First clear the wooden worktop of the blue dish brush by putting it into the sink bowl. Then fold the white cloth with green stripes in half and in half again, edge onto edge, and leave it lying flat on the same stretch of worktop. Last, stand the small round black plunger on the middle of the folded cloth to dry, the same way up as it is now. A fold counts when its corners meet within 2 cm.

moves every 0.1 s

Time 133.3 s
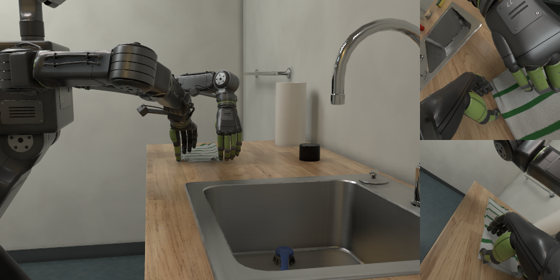C509 R477566587501598521505479598046t516517624i521577626m504577626r487578621l472580609e460500484 L511565589499596529498471596045t515483624i521423625m504423626r488422622l472420609e451514637

R499495500499499501500 L499491501499500499500
R499487501498499500500 L499482503497499500500
R498476504496498500500t500499500 L496471510494499500500i500501500
R496471508494497500500t501502500 L492467519492500499500i500503500
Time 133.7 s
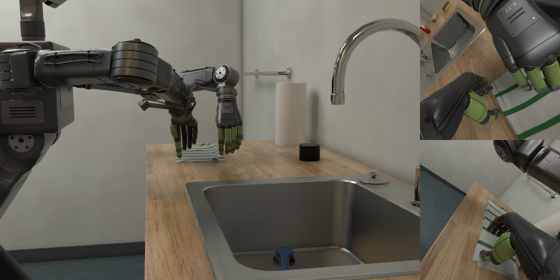C509 R477561587500599517503483598049t514514624i521577626m504577626r487578621l472580609e461497484 L511558590499597524497476597047t515483624i521420626m504423626r488422622l472420609e451513641

R495474517494497500500 L489476531492500499500
R493481525494498500500e509481530 L487488540492499500500
R493488529494498500500t500501500e509483535 L487496544492499500500
R493492531494497500500t500501500e508488536 L488497543492499500500
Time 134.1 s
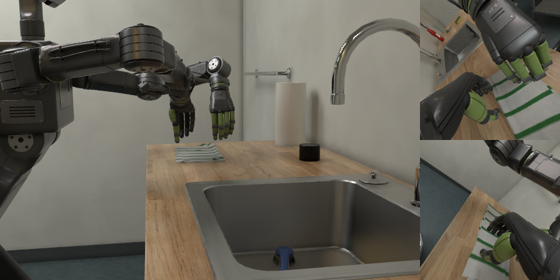C509 R475553594500600509500491600047t515515624i521577626m504577626r487578621l472580609e464489495 L507551603500599514496486599046t515483624i521422626m504423626r488422622l472420609e445515658

R493495529495497500500 L488497539492499500500
R494495526496498500500 L489496534493500500500
R495496519496499500500 L490498526495500500500
R496497512 L493498518497500500500
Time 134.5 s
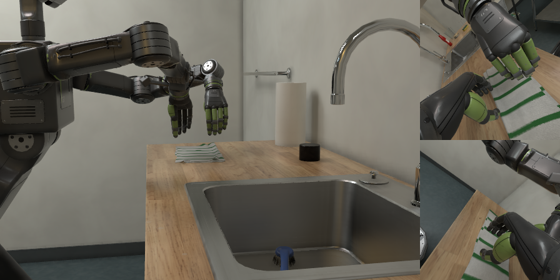C509 R473551607499600501496499600046t515516624i521577626m504577626r487578621l472580609e466487509 L502551620501600502496498600046t515483624i521422626m504423626r488422622l472420609e437518670

R498498506499499500500 L496498509e496498506
Le500497501
L499499498500500500500
L499499498
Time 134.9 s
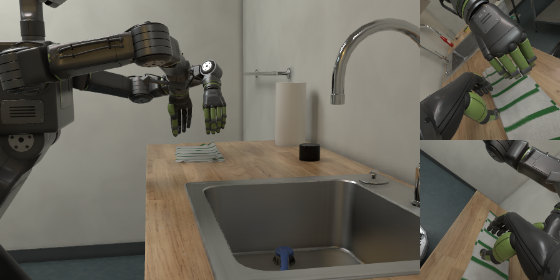C509 R473551609499600499495500600046t515516624i521577626m504577626r487578621l472580609e466487511 L502551623501600501496499600046t515483624i521422626m504423626r488422622l472420609e436518672

hold
R498499499
hold
L499498498
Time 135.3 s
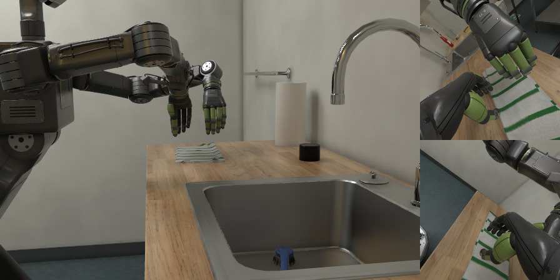C509 R472551609499600500495500600046t515516624i521577626m504577626r487578621l472580609e466487511 L502551623501600501496499600046t515483624i521422626m504423626r488422622l472420609e436518672

hold
hold
hold
R499499495500504499500 L499499494501500500500
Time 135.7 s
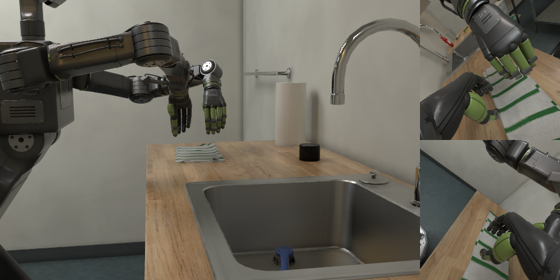C509 R472551609499600500495500600046t515516624i521577626m504577626r487578621l472580609e466487511 L502551623501600501496499600046t515483624i521422626m504423626r488422622l472420609e436518672

R499499490499508500500 L500499489503500500500
R498499484497513500500e495480492 L500498484505500501500
R499499480497516500500e493474492 L501497480507500501500
R498499478496517500500e492474493 L501497478507501500500
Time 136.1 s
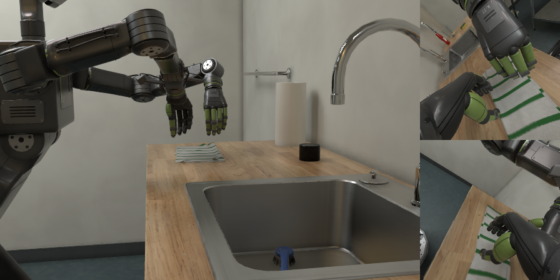C509 R472551604499600497509503600046t515516624i521577626m504577626r487578621l472580609e464478508 L502550618500600506496494600046t515483624i521422626m504423626r488422622l472420609e439516668

R498499478496518500500 L501498478507501500500
R498499479496518500500 L500498479507500500500
R499499479496518500500 L500498479507500500500
R499499479496518500500 L501498478507501500500
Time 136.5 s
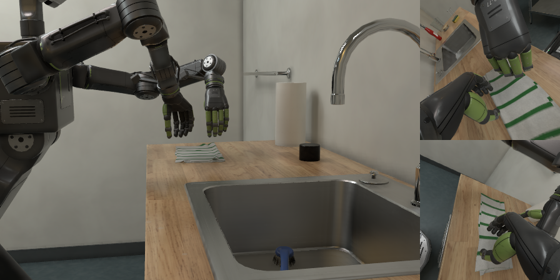C509 R472551594498600491538509592046t515516624i521577626m504577626r487578621l472580609e460469505 L503550608500598518497482598046t515483624i521422626m504423626r488422622l472420609e443513661

R499499480496518500500 L500499478507501500500
R499500480496518500500e493487498 L498499479506500500500
R498500479496518500500 L496501480504500500500
R498499479496518500500 L493504482
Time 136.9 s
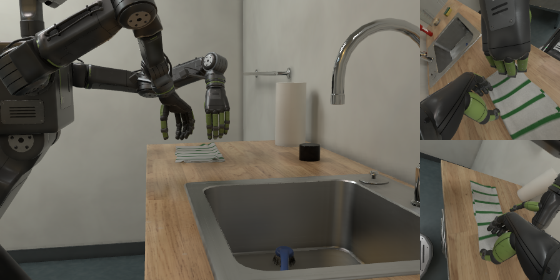C509 R472551585495599486561514578046t515516624i521577626m504577626r487578621l472580609e457464503 L503550600499597526497474596046t515483624i521422626m504423626r488422622l472420609e447512654

R499500480495518500500 L491505483
R499503481495517500500 L490507485e501504496
R500506482496517499500 L489508486e500504498
R501511484496518500500 L488509487e499504500
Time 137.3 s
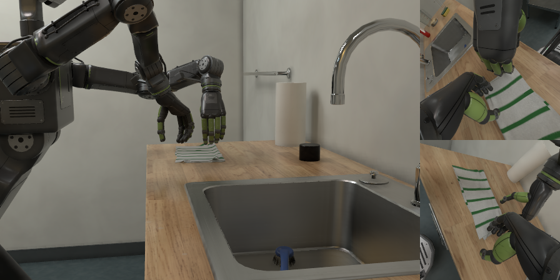C509 R472552576491598482579518558046t515516624i521577626m504577626r487578621l472580609e456461503 L499553593499596526497474596046t515483624i521422626m504423626r488422622l472420609e447513652

R502514488496518500500 L489511489e499507499
R502515492496516500500 L490511491
R502514494496514500500 L491511493
R501511496497511500500 L493509496
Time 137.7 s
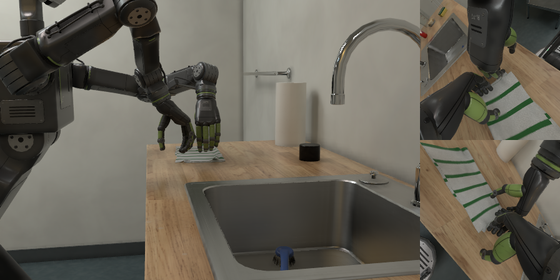C509 R473559572487597479591520536046t515516624i521577626m504577626r487578621l472580609e458463508 L495558589499597526497474596046t515483624i521422626m504423626r488422622l472420609e447516652

R500508497498508500500 L495506498
L497503499
Li500500499
R499499500 L498499499
hold
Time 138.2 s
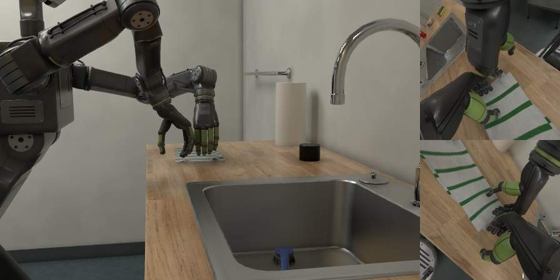C509 R474561571485596478593521529046t515516624i521577626m504576626r487578621l472580609e459464510 L494560588499597526497474597045t515483624i521423625m504423626r488422622l472420609e446518652

R499500500m500502499 L499500500
R500504500 L500504502
R500508500501500500500 L501508504
R499509500m500502500 L500510503
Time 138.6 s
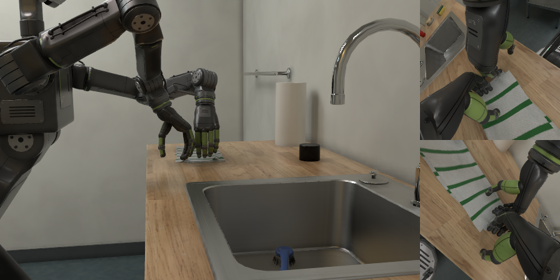C509 R474563571485597479593521529047t515516624i521577626m504578625r487578621l472580609e459466510 L495563589499597526497474597046t515483624i521423625m504423626r488422622l472420609e446519653

R499508500 L500509501
R498506500m500500501 L499506500
R498504500 L499504500
R498503499m500499500
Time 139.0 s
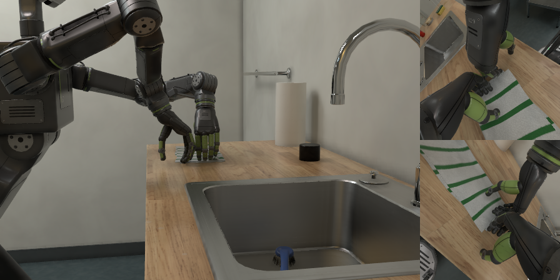C509 R474565571486597480594520529047t515516624i520577625m504578626r487578621l472580609e460468511 L495565589500597525497475597044t515483624i521424625m504424625r488422622l472420609e446520653

Li500499501
R499502499i501501500 L499502501m500498500
R498501499 Li500498501
R498501499i501502500 Lm500498500
L499502502i500497501
Lm500498501
hold
Ri501502501 L499502501i500496500m500499500
L500502501
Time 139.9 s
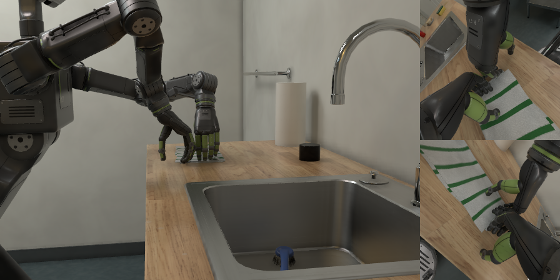C509 R474565571486597480594520529046t515516624i521577625m504577625r487578621l472580609e460468510 L495565589500597525497475597045t515483624i521424626m504422625r488422622l472420609e446520653

L502501501
L503501500
R498500500i501503500 L504501500m500500501
L504501500
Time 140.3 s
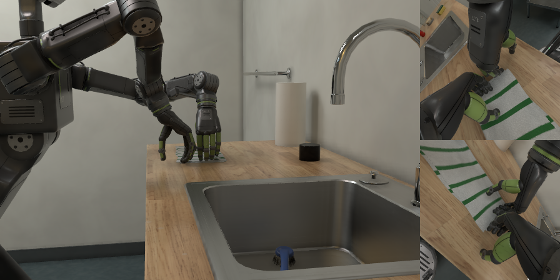C509 R474565571486597480594520529046t515516624i521577625m504577625r487578621l472580609e460468510 L496565589499597525498475597046t515483624i521423625m504422625r488422622l472420609e446520652

Ri500503500 L503501500
R499501500 L503500501
L503500501i501497501
hold
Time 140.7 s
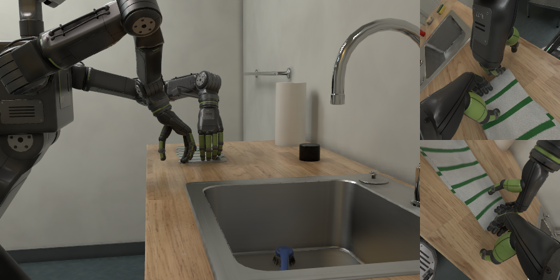C509 R474565571486597480593520529046t515516624i521577625m504577625r487578621l472580609e460468510 L498565589499597526498474597046t515483624i521422626m504423626r488422622l472420609e447519650

Li500498500m500500499
L500501500
Ri500503501
R498499499
R498491499 L499497501i499498500
